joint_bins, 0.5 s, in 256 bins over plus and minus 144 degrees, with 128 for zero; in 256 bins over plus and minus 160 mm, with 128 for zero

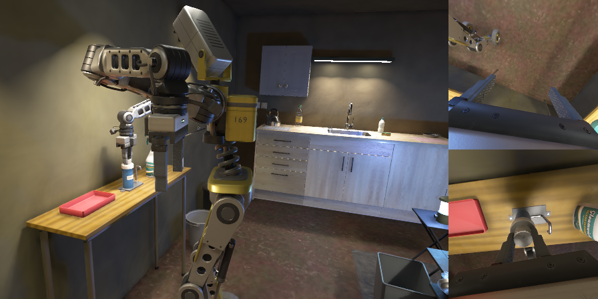R joints 93 38 -113 91 92 -69 -122, 477 -192 146, 0 0 -100, -11 -99 0, 33. L joints 113 30 73 111 70 88 36, 57 571 342, 0 0 -100, 0 100 0, 110. Torso joints 455. Base. Camera -85 1093 517, 7 -97 -22, -100 -8 4

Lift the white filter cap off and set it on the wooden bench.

127 128 129 128 128 127 93 1 128 128 128 128 128 128 128 255 129 128 128 128
